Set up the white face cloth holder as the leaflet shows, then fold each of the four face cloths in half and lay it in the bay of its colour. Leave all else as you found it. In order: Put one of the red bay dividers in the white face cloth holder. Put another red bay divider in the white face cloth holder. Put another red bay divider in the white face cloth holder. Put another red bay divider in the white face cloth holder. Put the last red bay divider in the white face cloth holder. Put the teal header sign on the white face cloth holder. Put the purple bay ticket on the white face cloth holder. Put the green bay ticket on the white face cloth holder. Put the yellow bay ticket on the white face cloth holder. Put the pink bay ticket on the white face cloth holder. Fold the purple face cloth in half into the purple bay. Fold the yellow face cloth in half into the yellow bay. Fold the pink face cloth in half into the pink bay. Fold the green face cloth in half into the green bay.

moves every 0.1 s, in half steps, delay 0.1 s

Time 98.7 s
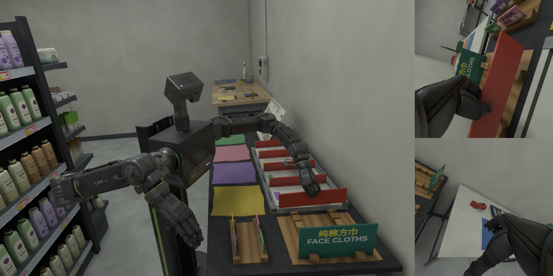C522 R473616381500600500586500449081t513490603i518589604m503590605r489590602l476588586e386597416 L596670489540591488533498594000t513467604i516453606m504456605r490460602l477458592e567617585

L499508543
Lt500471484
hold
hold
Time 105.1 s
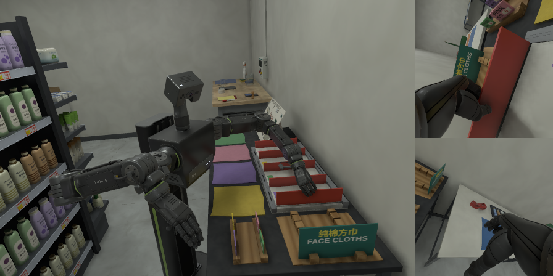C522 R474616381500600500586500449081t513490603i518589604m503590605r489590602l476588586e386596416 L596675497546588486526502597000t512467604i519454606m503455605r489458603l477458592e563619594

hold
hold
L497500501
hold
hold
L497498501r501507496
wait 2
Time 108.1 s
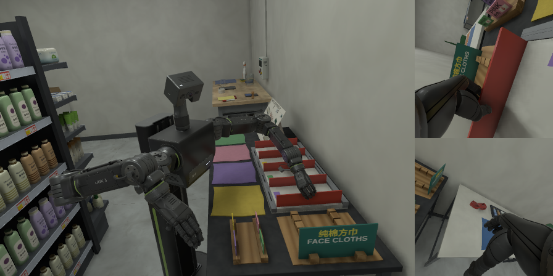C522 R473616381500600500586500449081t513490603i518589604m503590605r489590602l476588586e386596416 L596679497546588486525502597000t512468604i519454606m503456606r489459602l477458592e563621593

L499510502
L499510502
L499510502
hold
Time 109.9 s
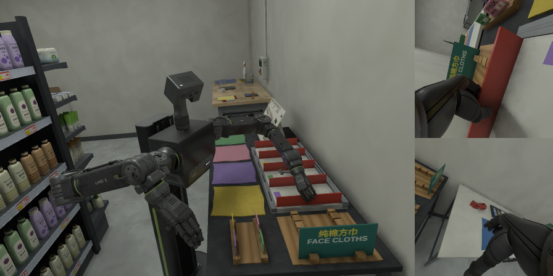C522 R474616381500600500586500449081t513490603i518589604m503590605r489590602l476588586e386596416 L596682497546588486525502597010t512472604i518449606m503451606r489454602l477453592e563622593

Lr500495501l500495500
Li499500499
hold
hold
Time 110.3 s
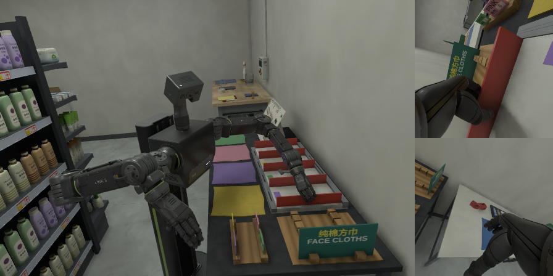C522 R473616381500600500586500449081t513490603i518589604m503590605r489590602l476588586e386596416 L596682497546588486525502597016t512475604i518447605m503447606r489447602l477445592e563622593

hold
L499478502
L499456502
L499430497
L497414489
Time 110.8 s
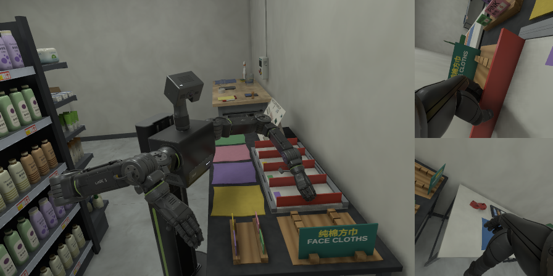C522 R474616381500600500586500449081t513490603i518589604m503590605r489590602l476588586e386596416 L596680497546588486525502597016t512475604i517447605m503447606r489446602l477445592e563621593

L495408463
L495414434e527472446
L494426408e535472424
L495438392501502503500
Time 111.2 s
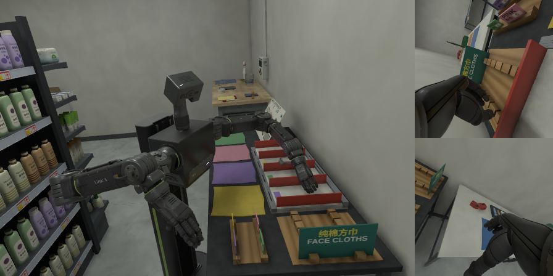C522 R473616381500600500586500449081t513490603i518589604m503590605r489590602l476588586e386596416 L596666492546588486525502597016t512475604i517447605m503447606r489446602l477445592e564617591

L494448387502504505500
L495456385502504508500
L495462385504504509500
L497466384504506509500
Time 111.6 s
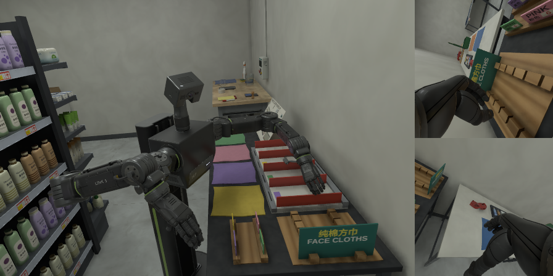C522 R473616381500600500586500449081t513490603i518589604m503590605r489590602l476588586e386597416 L595657474543589487526502597016t512475604i517447605m503447606r489446602l477445592e570613575

L497470382504506509500
L498476380503506511500
L498482380503506511500e488492363
L497488382503506511500
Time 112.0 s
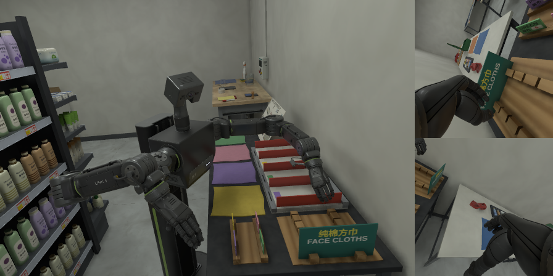C522 R473616381500600500586500449081t513490603i518589604m503590605r489590602l476588586e386597416 L595653455537592488529500596016t512475604i517447605m503447606r489446602l477445592e572612554

L497500384
L497514389501502503500
L499524406
L499526427
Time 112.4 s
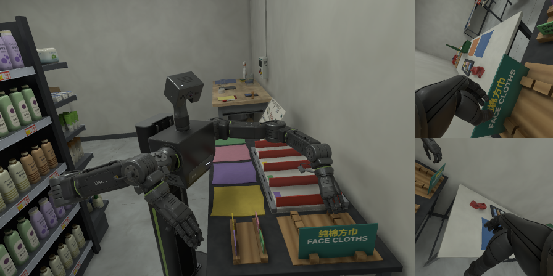C522 R473616381500600500586500449081t513490603i518589604m503590605r489590602l476588586e386596416 L595652436532594489531500595016t512475604i517447605m503447606r489446602l477445592e568612533

L501520457
hold
hold
hold
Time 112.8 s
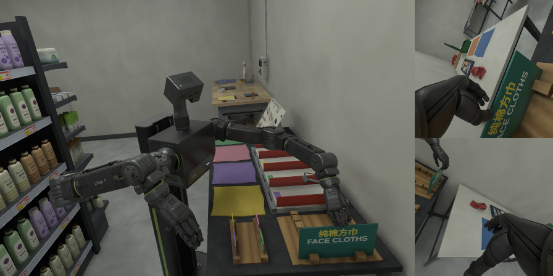C522 R473616381500600500586500449081t513490603i518589604m503590605r489590602l476588586e386596416 L595656426532594490531500595016t512475604i517447605m503447606r489446602l477445592e562614521

hold
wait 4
L500498504
hold
hold
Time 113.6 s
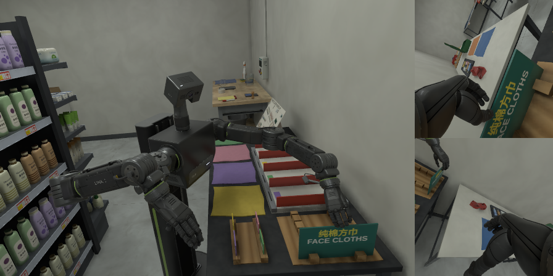C522 R473616381500600500586500449081t513490603i518589604m503590605r489590602l476588586e386596416 L595656426533594489531500595016t512475604i517447605m503447606r489446602l477445592e562614521

L498506504
L498512504
L498522504
L500530504
L498534504
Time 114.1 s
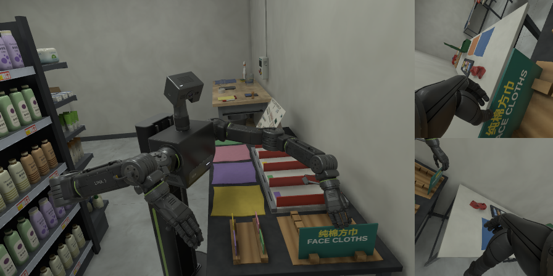C522 R473616381500600500586500449081t513490603i518589604m503590605r489590602l476588586e386596416 L595658426533594489531500595016t512475604i517447605m503447606r489446602l477445592e562615521

L498536504
L498532504
L500524504
L500514504500498500500
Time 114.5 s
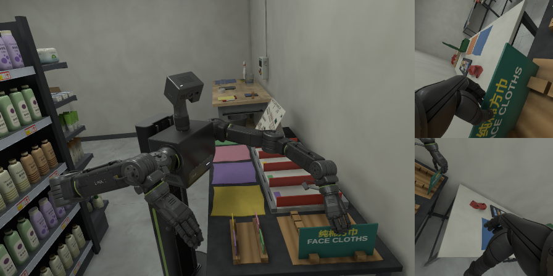C522 R473616381500600500586500449081t513490603i518589604m503590605r489590602l476588586e386596416 L595664426532594489531500595016t512475604i517447605m503447606r489446602l477445592e562618521

hold
hold
hold
hold
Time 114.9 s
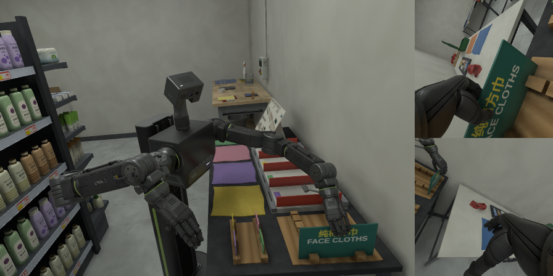C522 R473616381500600500586500449081t513490603i518589604m503590605r489590602l476588586e386596416 L595666426532594490531500595016t512475604i517447605m503447606r489446602l477445592e562619521

Lt501495500i500504500m501506499r500506500l500506500
hold
Lt500495500m500506500r500506500l500506500
Lt500495500i500504500m500505500r500506500l500506500
Lt500496500i500504500m500505500r500506500l500506500
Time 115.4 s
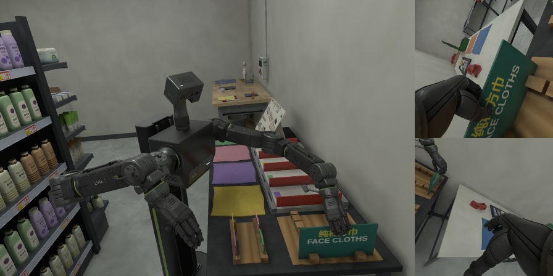C522 R473616381500600500586500449081t513490603i518589604m503590605r489590602l476588586e386596416 L595666426532594490531500595006t513470605i517451605m503453605r489453603l477451592e562619521

Lt500495500i500504500m500505500
Lt501489496i500505498m500502499
Lt503477489i499510495m500504497
Lt504469482i499515492m501507495
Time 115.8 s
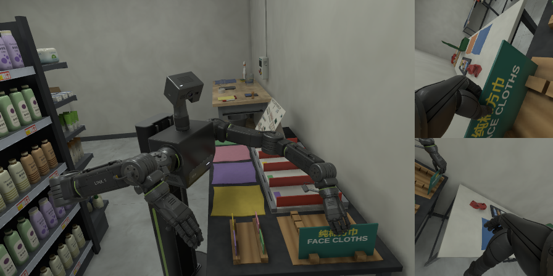C522 R473616381500600500586500449081t513490603i518589604m503590605r489590602l476588586e386596416 L595665426533594490531500595001t513468605i518452605m503456606r489458603l477456592e562619521

Lt503472484i499516492m501508495
Li500518492m501511494r501506497l500502500
Lt503474486
Li502518492
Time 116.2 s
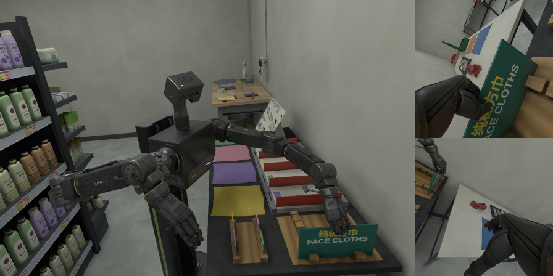C522 R473616381500600500586500449081t513490603i518589604m503590605r489590602l476588586e386596416 L595666426533594490531500595000t513465603i515452605m504455605r489458602l477457592e562619521

hold
hold
L498486504
L498472504t500472485i498517492r501503499
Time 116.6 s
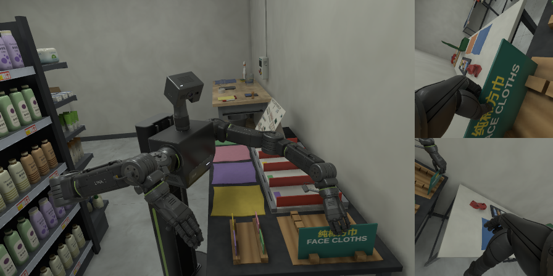C522 R473616381500600500586500449081t513490603i518589604m503590605r489590602l476588586e386596416 L595666426532594490531500595000t515466604i518453605m504456605r489459602l477458592e562619521

L498452504
L498436504e503466499
L497426505e504458502
L499426511e506458506
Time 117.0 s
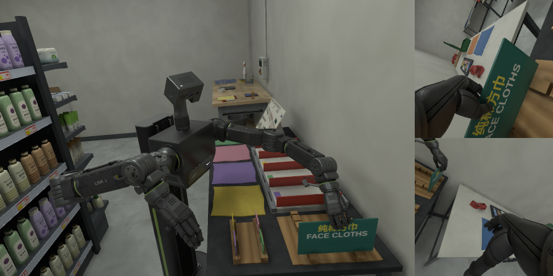C522 R473616381500600500586500449081t513490603i518589604m503590605r489590602l476588586e386596416 L595658426533594490531500595000t516466604i521453605m504457605r490459602l477458592e562616521

L500426521m500509495r501504498e509460516
L499430531
L499440536
L498454533
